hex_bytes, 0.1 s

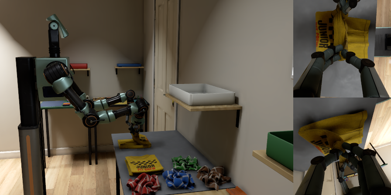R -75 542 1675, -19 86 47, -98 -19 -4, 0, tips 0 -5 146, 12 8 145, -12 4 148. L -95 541 1787, 9 92 -38, -98 2 -19, 0, tips 0 6 145, 12 -6 148, -12 -9 145. Base. Camera 1413, 0 18 98, 100 -1 0

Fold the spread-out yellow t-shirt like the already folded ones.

800800800800800800FFF800800800800800800800800800800800800800800800FFF800800800800800800800800800800800800
